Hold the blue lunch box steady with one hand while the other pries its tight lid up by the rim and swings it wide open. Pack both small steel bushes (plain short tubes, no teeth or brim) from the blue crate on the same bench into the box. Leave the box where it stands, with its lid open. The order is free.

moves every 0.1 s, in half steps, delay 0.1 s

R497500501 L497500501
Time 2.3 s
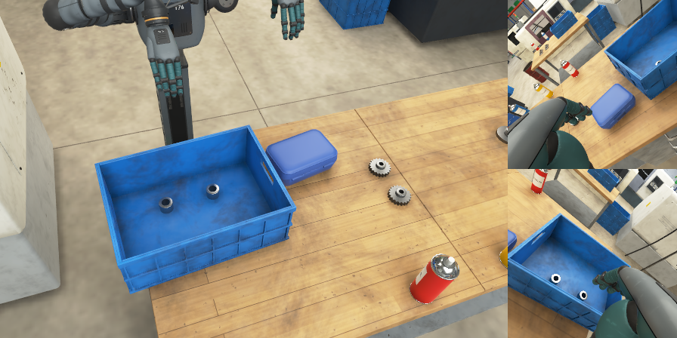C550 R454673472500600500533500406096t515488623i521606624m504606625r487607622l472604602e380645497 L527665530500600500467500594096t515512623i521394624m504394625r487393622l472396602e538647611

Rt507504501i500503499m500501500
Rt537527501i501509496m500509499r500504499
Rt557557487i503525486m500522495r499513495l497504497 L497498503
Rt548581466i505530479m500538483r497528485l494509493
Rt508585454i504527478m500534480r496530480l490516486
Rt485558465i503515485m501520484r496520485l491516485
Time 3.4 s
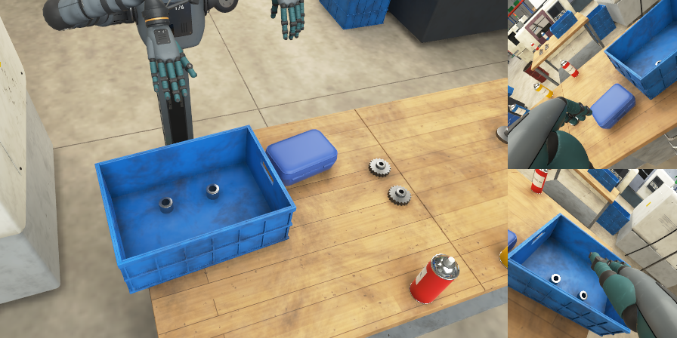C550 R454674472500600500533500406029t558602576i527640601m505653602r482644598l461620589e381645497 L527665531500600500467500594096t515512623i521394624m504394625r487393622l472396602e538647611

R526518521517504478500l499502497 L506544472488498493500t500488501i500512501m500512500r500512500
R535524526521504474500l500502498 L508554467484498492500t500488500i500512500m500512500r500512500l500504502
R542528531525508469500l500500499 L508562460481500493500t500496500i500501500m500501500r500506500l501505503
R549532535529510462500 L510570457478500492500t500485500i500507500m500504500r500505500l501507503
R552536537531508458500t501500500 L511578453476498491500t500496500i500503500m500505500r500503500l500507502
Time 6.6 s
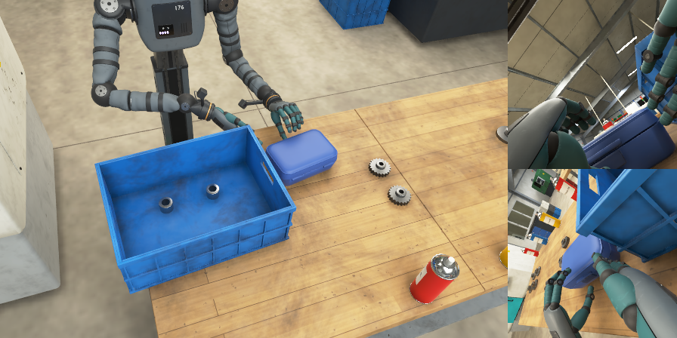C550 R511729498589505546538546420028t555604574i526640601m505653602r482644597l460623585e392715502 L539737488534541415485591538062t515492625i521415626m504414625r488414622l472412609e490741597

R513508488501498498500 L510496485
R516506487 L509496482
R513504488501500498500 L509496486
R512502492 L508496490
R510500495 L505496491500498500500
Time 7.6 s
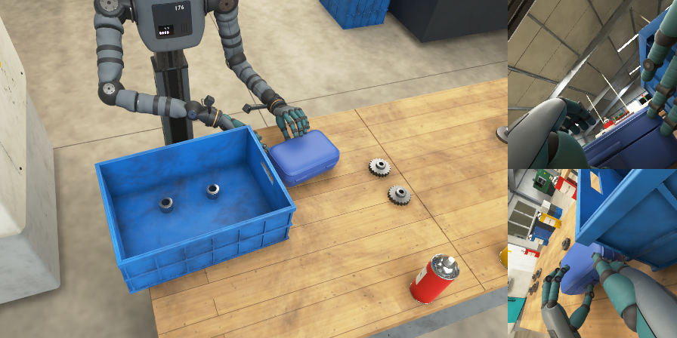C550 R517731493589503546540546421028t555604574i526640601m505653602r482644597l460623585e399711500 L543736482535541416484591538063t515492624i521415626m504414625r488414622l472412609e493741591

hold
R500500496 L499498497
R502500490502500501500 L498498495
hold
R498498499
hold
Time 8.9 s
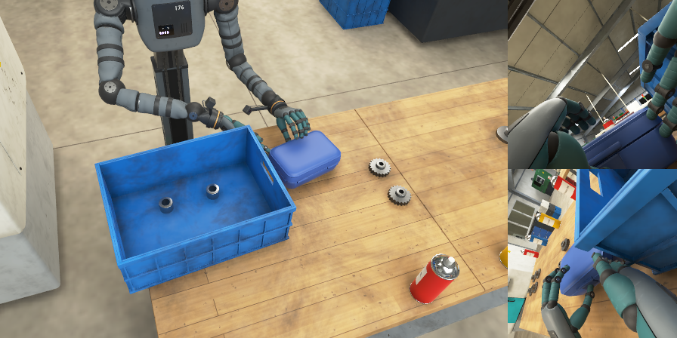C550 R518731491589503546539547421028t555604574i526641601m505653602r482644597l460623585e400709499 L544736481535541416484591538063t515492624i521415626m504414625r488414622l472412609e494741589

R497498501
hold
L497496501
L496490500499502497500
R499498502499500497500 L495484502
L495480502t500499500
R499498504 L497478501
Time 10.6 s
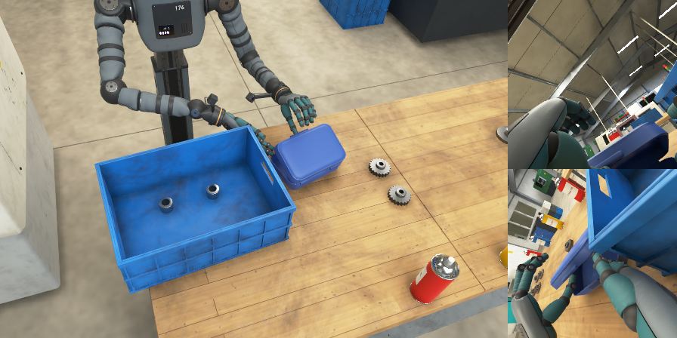C550 R520727491589503546540546421028t555604574i526641600m504653602r482644597l460623585e402708498 L545719477534540415485591538062t515492624i521415626m504414625r488414622l472412609e506737589

R508510501
R502520501
R497516501 L498498499t500499500
hold
Rm497501499
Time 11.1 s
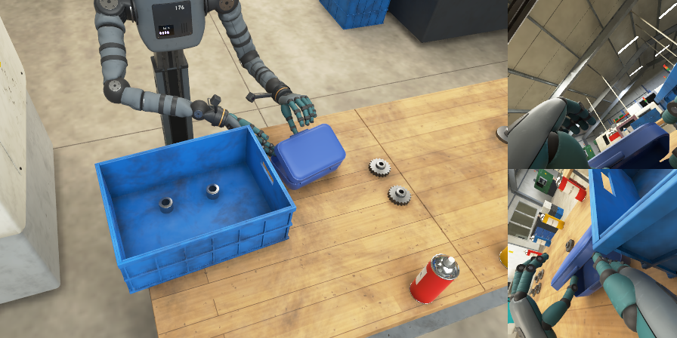C550 R522728491589503546540546421028t555604574i526641600m506653603r482644597l460623585e404707499 L545719477534540415485592537064t515493624i521415626m504414625r488414622l472412609e506737589

Lt500499500
Rm496502498 L500498500
Rm495502498 L505488491504500501500
L515478478507500503500t500499500
R497502501m495502497 L523468466511500506500
Rm495502497 L529462457512500507500
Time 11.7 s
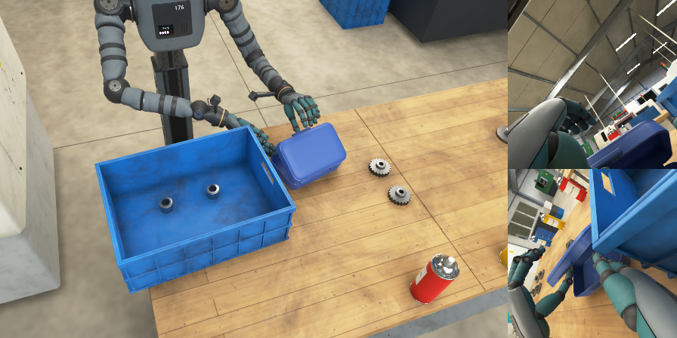C550 R522728491589503546540545421028t555604574i526641600m506653603r482644597l460623585e404708499 L548716474534544417484590541063t515492624i521415626m504414625r488414622l472412609e511735587

Rm494502497 L532456448517500506500e589428456
L536456443519500507500
Rm494502497 L539460442519500507500
L538466439517500506500
L537474441513500505500
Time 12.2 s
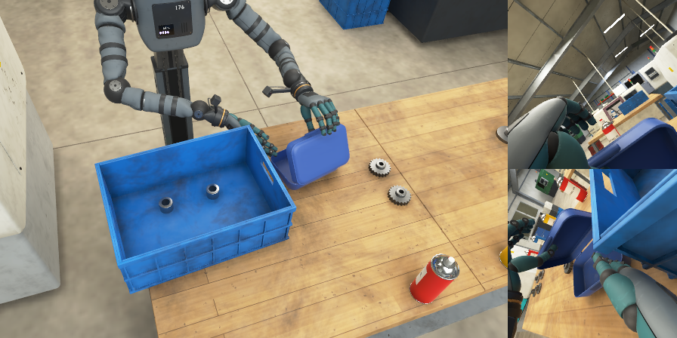C550 R522728491589503546540545420028t555604574i526641600m505653602r482644597l460623585e404708499 L558706458530559425478581555062t515492624i521415626m504414625r488414622l472412609e532716574

Rm494502498 L533482442511500504500
L527488450509500504500
Rm494502497 L519492462506500502500
L508496479502502501500
hold
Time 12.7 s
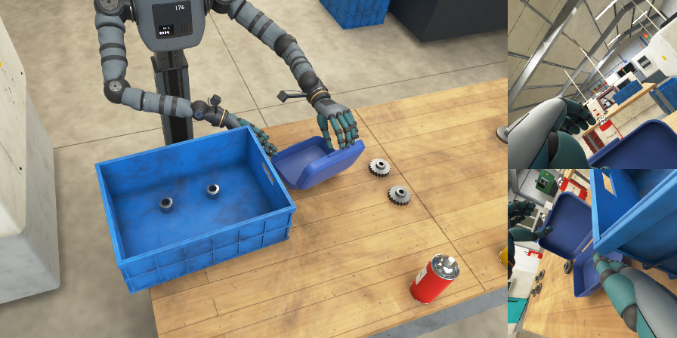C550 R522728490589503546540545420028t555604574i526641600m505653603r482644597l460623585e404708499 L567703445528567431475574562062t515492624i521415626m504414625r488414622l472412609e536701559

Ri500502497m494502497 L495498502500500500500
Rm494503497
R495504502
Rm493502497 L496498500
Rm493502497
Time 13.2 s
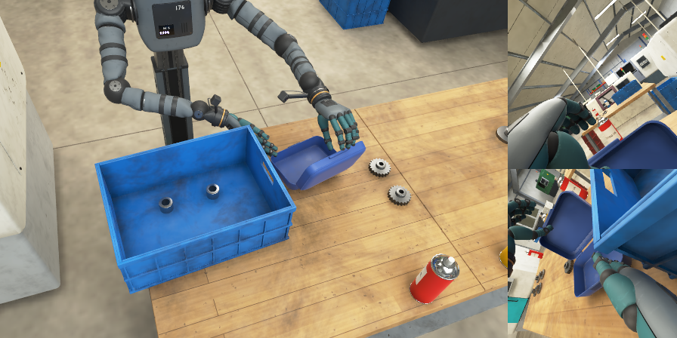C550 R522728491588502547541545420029t555604574i526641601m505654602r482644597l460623585e404708499 L567703445528567431475574562062t515492624i521415626m504414625r488414622l472412609e536700558

R495492502 L489496502502502501500t500506500i500494500m500495500r500494500l500497499
R495470502 L475496499504504501500t500507500m500494500l500496499
R491442501501502503500 L460494498508506501500r500495500
R485420501499502502500m502499501 L450490496510508502500t500502500
R473404503499502504500m505498502 L446488497512508502500l500498499
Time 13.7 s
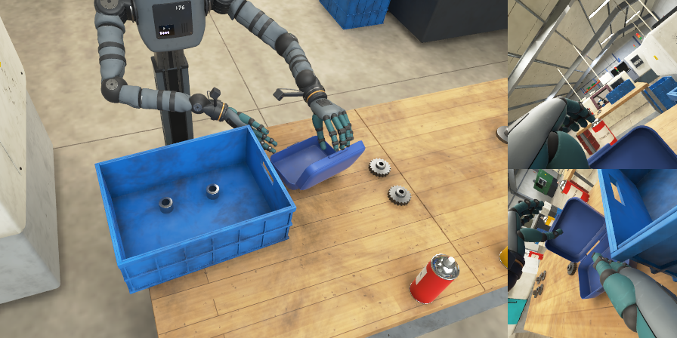C550 R522721490589503546539546420029t555604574i526641601m498655599r482644597l460623585e403705497 L562703444525570433476572565074t515498624i521409626m504409625r488408622l472408608e536699558

R461390500495502507500m505498502e470428467 L440490495514510503500
R441386493492502510500i501503496 L432490494516512504500l500499500
R417392482490504515500m502500500 L424488491516512502500l500501501
R395412471487504518500r501500501 L421488489516514502500l500501500
R380438468483504522500r500501500 L420488491518514504500l500499500e490474471
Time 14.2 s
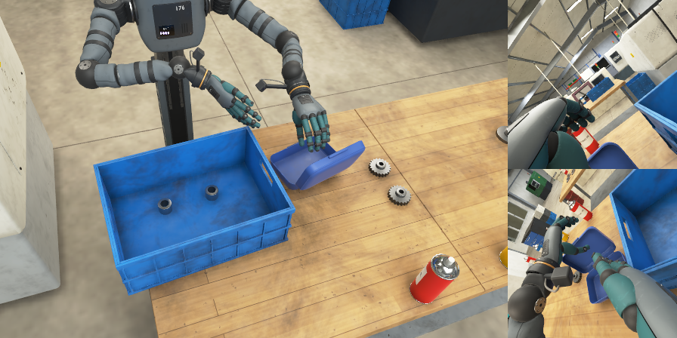C550 R506691488590516542531545416028t555604574i527641601m504653602r482644597l460623585e391687490 L543701442516580442482560578075t515498624i521409626m504408625r487408622l472407608e536695554

R373464463480506525500 L424488493518514504500
R371482458479506526500 L424486493518514504500l501500500
R369492455481506527500 L424490493518512504500l500501500
R368494455481506527500 L424490491518512504500
R368494455481506527500 L424488491518514504500
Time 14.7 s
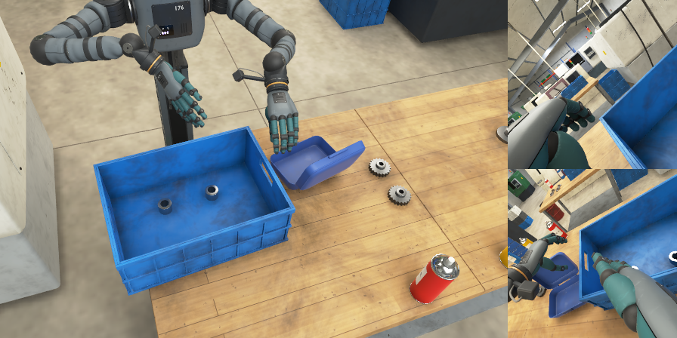C550 R471685476585543530515535408028t555604574i527641601m504653602r482645597l460623585e364672496 L522698439506589455491545589075t515498624i521409626m504408625r487408622l473407608e532689546

R369494455481506527500e427484552 L424488491518514503500l501501501
R371496456481506527500 L424490491518512503500
R370494453481508527500 L424492491518512504500l500501500
R376496455482508525500 L426500492518514504500l500499500
R385496459483506523500 L426510492518514504500
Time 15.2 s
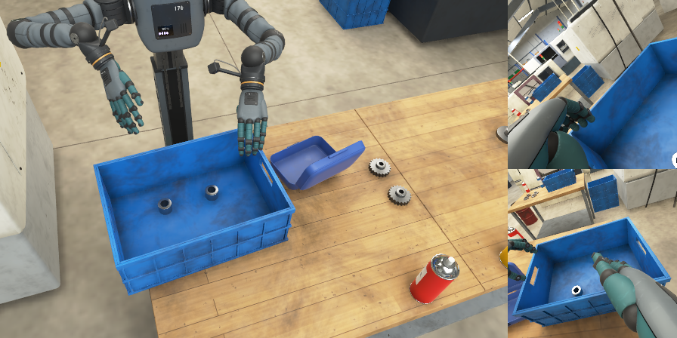C550 R437685464574565517502522403028t555604574i527641601m504653602r482645597l460623585e344669511 L502696437499595470500530595075t515498624i521409626m504408625r487408622l473408608e522683534

R397496466485506522500 L432522494518512504500l500499500
R412496471486506520500 L438536494518510504500
R430496476489504517500 L451550494516508504500
R447498482493502512500 L463562497514506503500
R467498490495502509500 L475568499510506502500
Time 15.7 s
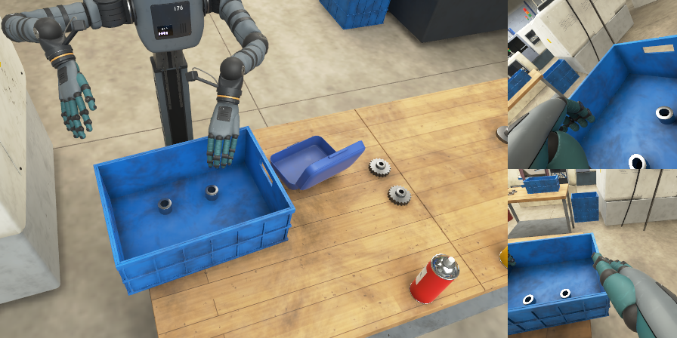C550 R408685453559580503494508401028t555604574i527641600m504653602r482645597l460623585e337671520 L483706435493599489511512599075t515498624i521409626m504408625r487408622l473407608e509681526

R485498499 L487568501507504503500e479516492
R499498504 L495566502506500502500
L499560504504500500500
L500554504504500500500
L501546503
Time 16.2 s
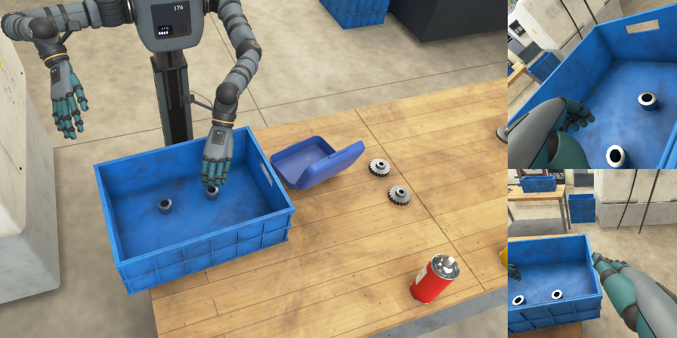C550 R405685452557582501493506400028t555604574i527641600m504653602r482645597l460623585e336671521 L480725434492600496513505599075t515498624i521409626m504408625r487408622l473407608e504686525

L500538504502500501500
L500532504502500501500
L500522504
hold
hold
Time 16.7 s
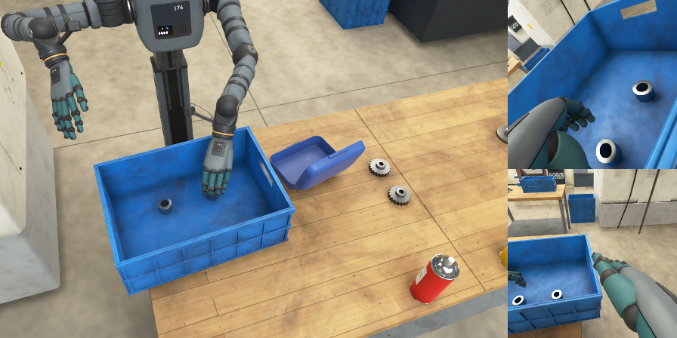C550 R405685452557582501493506400028t555604574i527641600m504653602r482645597l460623585e336671521 L480734434492600498512503599075t515498624i521409626m504408625r487408622l473407608e502690525

hold
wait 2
R505498504 L504498508
R507498505 L505498508
hold
hold
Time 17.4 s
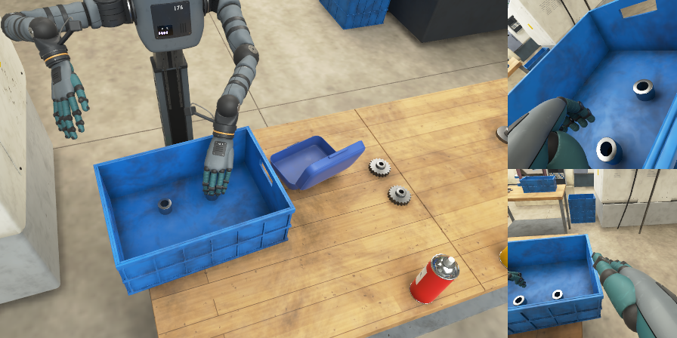C550 R405685452557582501493506400028t555604574i527641600m504653602r482645597l460623585e336670521 L480733435492600498512503599075t515498624i521409626m504408625r487408622l473407608e503690525

L500498506
Lt500499500m500501500r500501500l500501500
L500514504t500493500i500505500m500507500r500506500l500506501
L501534503t500488500i500510500m500512500r500512500l500511501
L499546502t500488500i500510500m500512500r500512500l500514501
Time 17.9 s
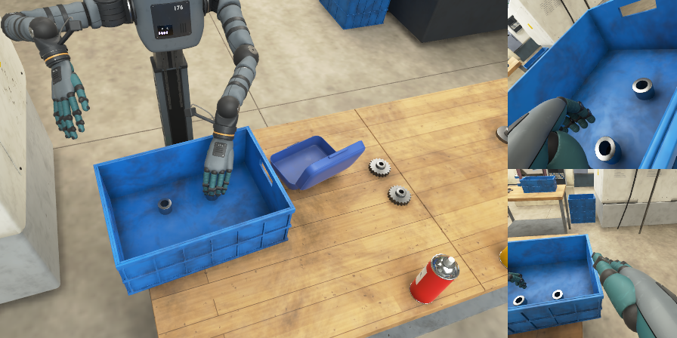C550 R405685452557582501493506400028t555604574i527641600m504653602r482645597l460623585e336670521 L480736435492600498512503599067t515494624i521412626m504413625r488412622l473412609e503691525

L499546502500500500500t500489500i500511500m500512500r500512500l500513500
L499540502t500490500i500511500m500512500r500512500l500512500
L499530504t500491500i500512500m500512500r500512500l500512500
L500518504500500500500t500491500i500513500m500511500r500511500l500505500
Lt500500499i500502499m500502499r500505500l500503500
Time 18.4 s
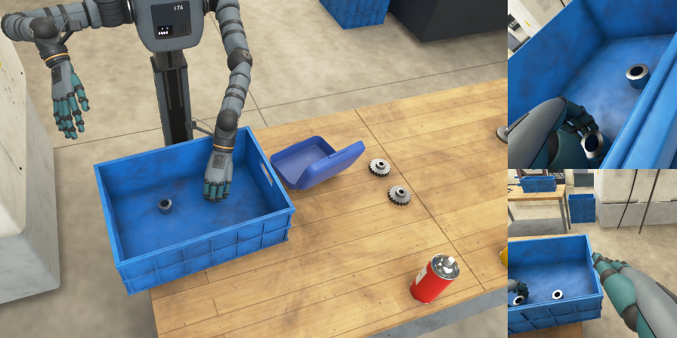C550 R405685452557582501493506400028t555604574i527641600m504653602r482645597l460623585e336670521 L480747434492600498512503599035t515479625i521429626m504430626r488432622l473433609e498695525

Lt501490498i500504498m500502498
Lt501480495i499507497m500504497
Lt502476494i499511497m500506498
L502500507
Li500513497m501508498r500502500l500501500
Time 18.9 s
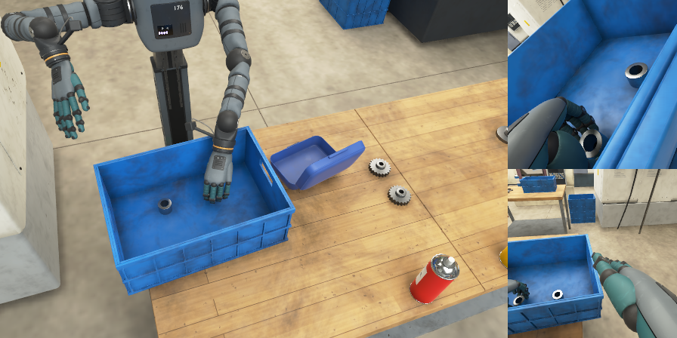C550 R405685452557582501493506400028t555604574i527641600m504653602r482645597l460623585e336670521 L480747434492600498512503599033t516478624i521430625m503430625r487435622l473434609e497695524

Lt501478494
Lr500501500
hold
Ri500503496
Rt506497502i499500500m500500501
Rt521476515i498490509m500492508r501497503l500500501
Rt519447533i496480516m500480516r502489510l502498503
Rt491421544i496473518m500465519r504476518l506492509
Rt447412534i497481511m500467514r504471518l509486514
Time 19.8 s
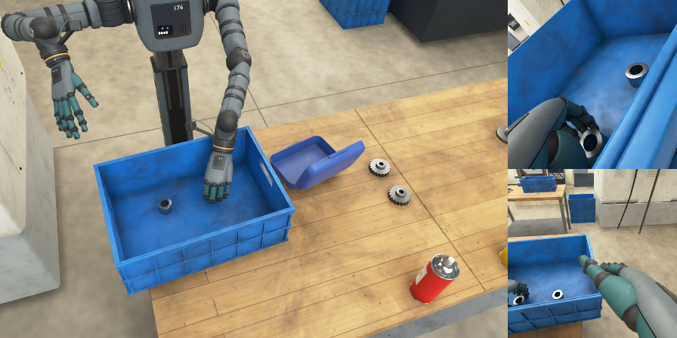C550 R405685452557582501493506400041t575580590i524628612m504643611r483641602l461622586e336670521 L480747434492600498512503599032t516478624i522430625m504430625r487437622l472435609e497695525

Rt448437516i499488506m500478507r502481510l509485513
Rt466466501m500488502r501486506
Rt489486497r501492503
Rt491495498l501499501
R506500500499500502500t493504500i500493501m500496500r500495500l501498502 L502494507
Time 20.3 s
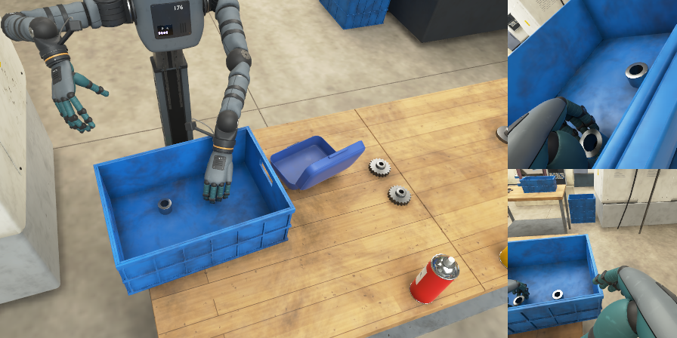C550 R405685452557582501493506400096t522490624i521606624m504607625r487609621l471604602e336670521 L480747434492600498512503599032t516478624i522430625m504430625r487437622l472435609e497695525

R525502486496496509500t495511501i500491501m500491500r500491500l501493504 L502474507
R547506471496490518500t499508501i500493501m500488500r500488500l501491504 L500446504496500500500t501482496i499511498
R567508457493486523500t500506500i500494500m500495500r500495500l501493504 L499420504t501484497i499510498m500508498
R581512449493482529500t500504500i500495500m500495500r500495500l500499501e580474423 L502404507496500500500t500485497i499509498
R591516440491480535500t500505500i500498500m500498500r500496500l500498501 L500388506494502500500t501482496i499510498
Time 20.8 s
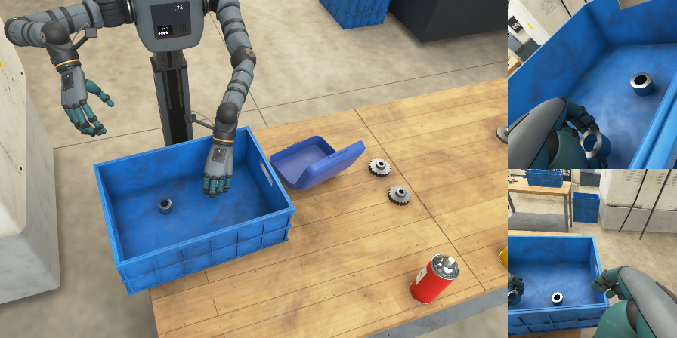C550 R414686445547588502499503400082t515498624i521595626m504596625r488596622l473596606e344668511 L480737434492600497512504599033t515478624i522430626m504430626r487437622l472435609e501693525

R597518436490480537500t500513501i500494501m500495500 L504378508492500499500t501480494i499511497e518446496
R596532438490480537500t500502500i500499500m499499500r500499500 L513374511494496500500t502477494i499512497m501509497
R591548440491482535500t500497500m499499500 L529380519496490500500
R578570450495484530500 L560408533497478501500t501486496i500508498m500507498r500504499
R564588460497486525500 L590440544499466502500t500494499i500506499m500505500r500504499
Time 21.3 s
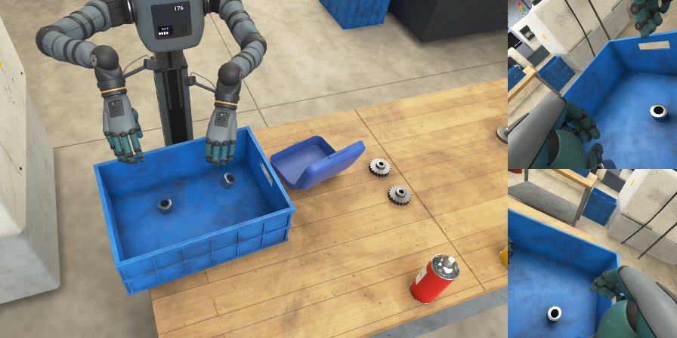C550 R438695427515599503518500402072t515505625i521591626m504592625r488592622l473591608e375663493 L483705435492599490509510599004t517459619i520442623m504438623r487436622l472435609e509679526

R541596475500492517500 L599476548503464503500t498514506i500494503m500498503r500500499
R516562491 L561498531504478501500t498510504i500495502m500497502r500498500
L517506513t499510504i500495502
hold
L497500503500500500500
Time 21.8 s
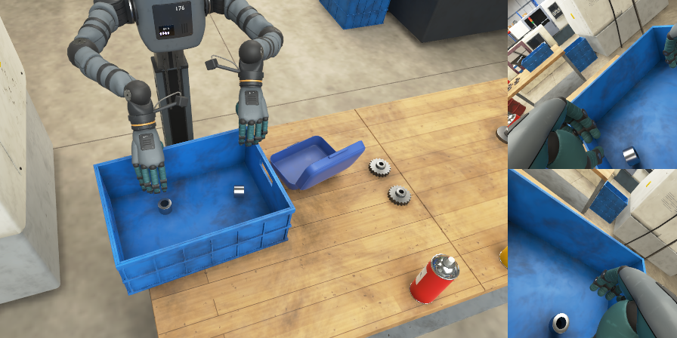C550 R448712420501600504524503403075t515502625i521592625m504592625r488592622l473591608e391668489 L501698443493599489486510599013t515466623i521439625m504438625r487437621l472435609e520678532

Lt500501500
L501500503
L499508502t500504500i500496500m500496500r500496500l500497500
L499526497501500498500t500510500i500491500m500491500r500491500l500491500
L498548493503500497500t500514500i500486500m500486500r500486500l500487500
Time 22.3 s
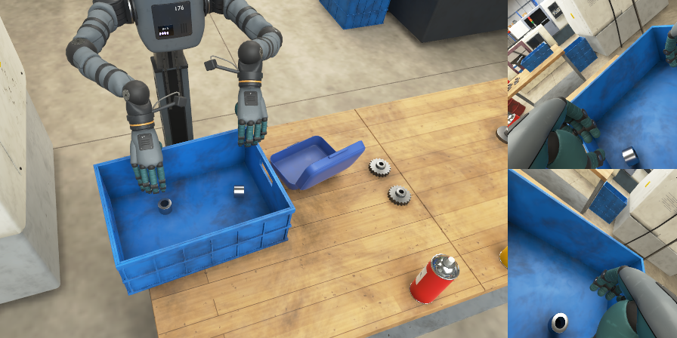C550 R447712420501600503524503403075t515502625i521592625m504592625r488592622l473591608e391668489 L501698443493599489486510599017t515469624i521437625m504437625r487436621l472434609e520679532

L498566489504498495500t500517500i500484500m500485500r500485500l500485500
L499574485504498495500t500517500i500483500m500484500r500483500l500483499
L497578484504498495500t500516500i500485500m500485500r500485500l500486498
L497576484503498497500t500510500
L499574487503498497500
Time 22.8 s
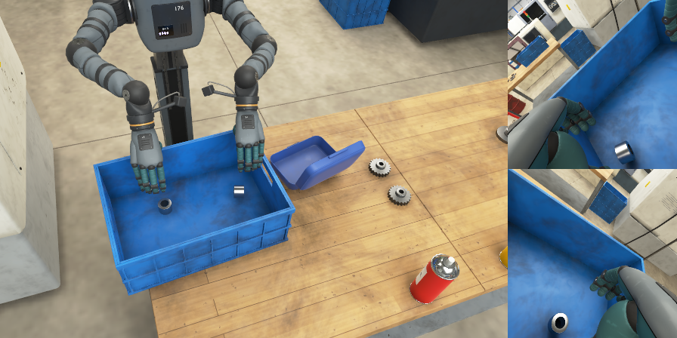C550 R447712420501600503524503403075t515502625i521592625m504592625r488592622l473591608e391668489 L501716439497600493485506599065t515493625i521413626m504413625r487412622l472410608e515685530

L498568489504498495500
L499554491l500499500
L500536496501500498500
L500516500
hold
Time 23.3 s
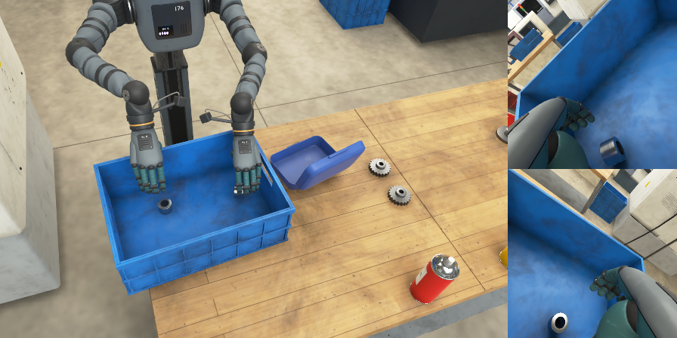C550 R447712420502600503524503403075t515502625i521592625m504592625r488592622l473591608e390668489 L501733434500600497484503599075t515498625i521409626m504409625r487408621l472406607e508690527

hold
hold
hold
L500518506t500496500i500503500m500505500r500505500l500504501
L500540506t500491500i500509500m500510500r500511500l500509502
L498548506t500489500i500511500m500512500r500512500l500511501
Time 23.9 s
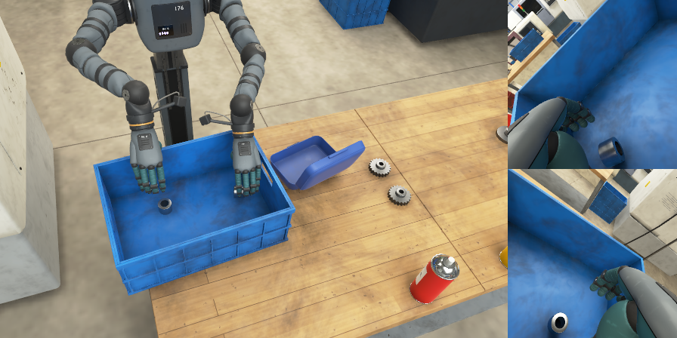C550 R447712420502600503524503403075t515502625i521592625m504592625r488592622l473591608e390668489 L501735434500600496484504599073t515497625i521409626m504410625r487409621l472408608e508691527

L498544506t500489500i500511500m500512500r500512500l500513500
L500536506t500490500i500511500m500512500r500512500l500511500
L500526506t500490500i500512500m500512500r500512500l500512500
L497514507t500490500i500513500m500512500r500512500l500511500
Lt500498499i500502499m500500499r500503500l500504500
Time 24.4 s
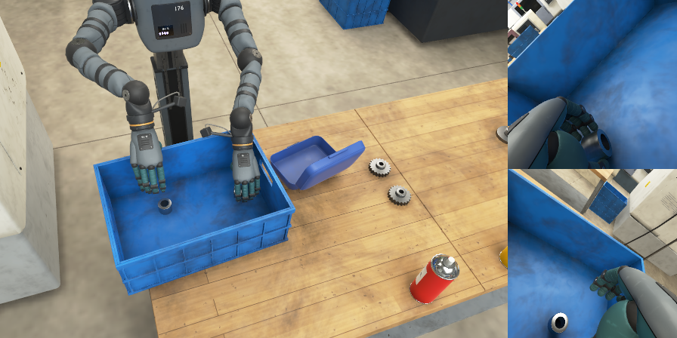C550 R447712420502600503524503403075t515502625i521592625m504592625r488592622l473591608e390668489 L500747434500600497484503599039t515482625i521428626m504429625r487429621l472427609e505696528

L500498506t501488497i500504498m500501498
Lt502478494i500508497m500503498r500498500
Lt502477494i500511497m500506498
Lt501477494i500515497m500510498r500501500
Lr500503500l500503500
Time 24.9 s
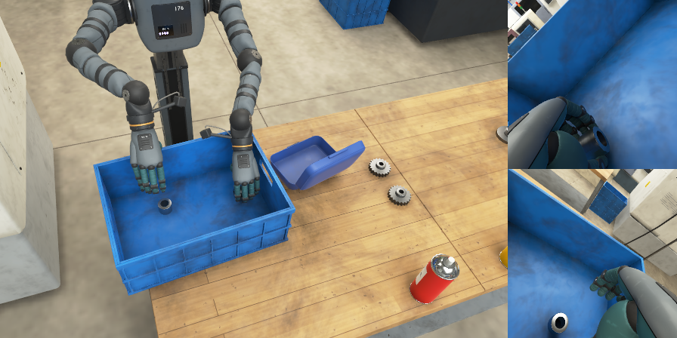C550 R447712420502600503524503403075t515502625i521592625m504592625r488592622l473591608e390668489 L500747434500600497484503599033t516477624i521430625m504429625r487433622l472432609e505696528

Li499515496r500503500
Lt501477494
hold
hold
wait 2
L498496506
